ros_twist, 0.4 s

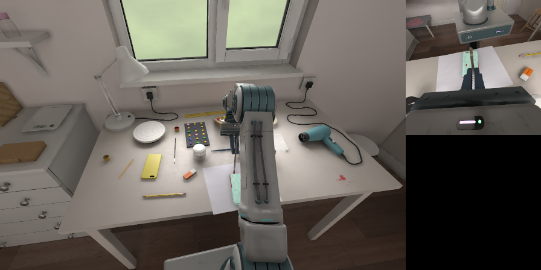R 482 -99 859, -83 15 -54, 17 99 1, 5. Base. Head -11 42. Camera 5 134 1421, 72 -14 -67, -20 -98 0

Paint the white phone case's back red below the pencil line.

twist: {linear: {x: -0.008, y: -0.012, z: 0.000}, angular: {x: 0.00, y: 0.00, z: 0.00}}
gripper: {position: 0.000}
cmd_vel: {linear: {x: 0.000, y: 0.000}, angular: {z: 0.000}}
head: {pan: 0.00, tilt: 0.00}
